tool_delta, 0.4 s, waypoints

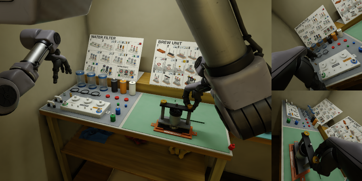R 245 416 647, 0 100 0, -41 0 91, 18, tips 11 30 123, 22 63 125, 5 63 125, -12 43 56, -28 40 51. L -354 333 775, 0 100 0, -18 0 -98, 96, tips 15 12 123, 26 -105 124, 5 -106 125, -16 -106 122, -40 -102 103. Base. Camera 569, 0 47 88, 100 -1 0

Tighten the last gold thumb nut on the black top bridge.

R500500500500500521485t511535484i499484494m500480490r500499501l500499500 L501499501 B500501501
